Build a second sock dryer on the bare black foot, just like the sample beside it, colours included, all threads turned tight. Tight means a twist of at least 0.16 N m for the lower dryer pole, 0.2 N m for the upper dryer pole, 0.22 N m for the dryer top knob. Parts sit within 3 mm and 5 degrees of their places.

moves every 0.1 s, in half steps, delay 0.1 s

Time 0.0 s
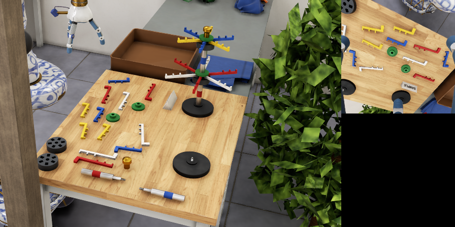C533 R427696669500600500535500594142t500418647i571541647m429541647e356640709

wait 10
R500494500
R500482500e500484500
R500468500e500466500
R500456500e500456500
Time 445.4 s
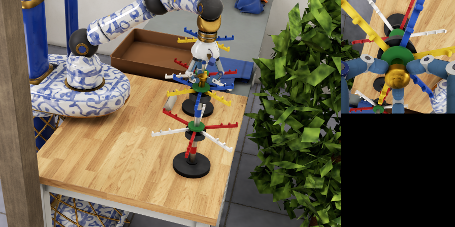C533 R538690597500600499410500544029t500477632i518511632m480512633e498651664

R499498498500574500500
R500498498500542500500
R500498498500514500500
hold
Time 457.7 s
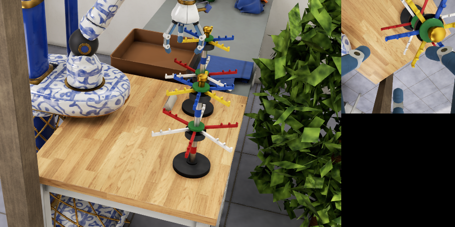C533 R520666609499600499510499401089t500447647i545526646m455526647e473627671

done
